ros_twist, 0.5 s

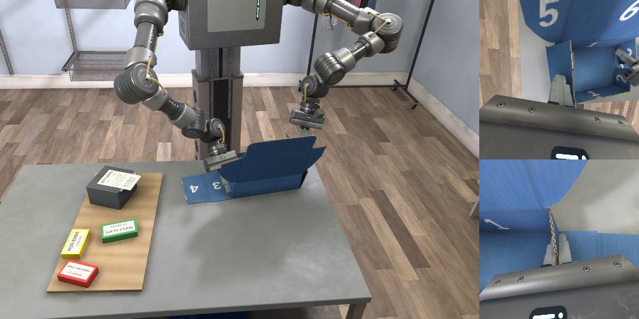R 496 -131 25, 67 13 -73, 18 -98 -2, 2. L 465 134 134, 26 -27 -93, -37 -92 16, 0. Base. Camera 1484 -458 876, -77 28 -57, 32 95 4

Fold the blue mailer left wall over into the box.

right_twist: {linear: {x: 0.000, y: 0.000, z: 0.000}, angular: {x: 0.00, y: 0.00, z: 0.00}}
right_gripper: {position: 0.000}
left_twist: {linear: {x: 0.015, y: -0.006, z: -0.016}, angular: {x: -0.04, y: -0.11, z: 0.04}}
left_gripper: {position: 0.040}
cmd_vel: {linear: {x: 0.000, y: 0.000}, angular: {z: 0.000}}
